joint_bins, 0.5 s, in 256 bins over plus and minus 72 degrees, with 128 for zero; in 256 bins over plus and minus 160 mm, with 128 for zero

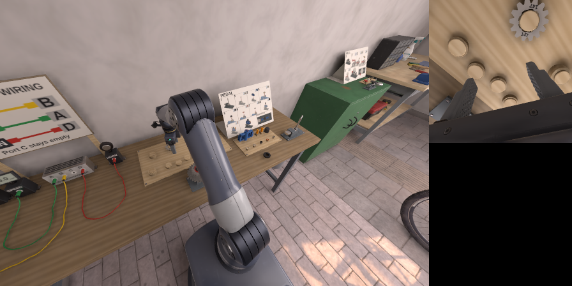R joints -7 48 67 0 65 -60, 601 67 91, 0 0 -100, 92 -39 0, 74. Torso joints 530. Base. Camera 13 117 688, 62 -31 -72, -45 -89 0

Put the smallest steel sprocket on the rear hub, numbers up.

126 154 91 128 139 131 172 128 128 128 128
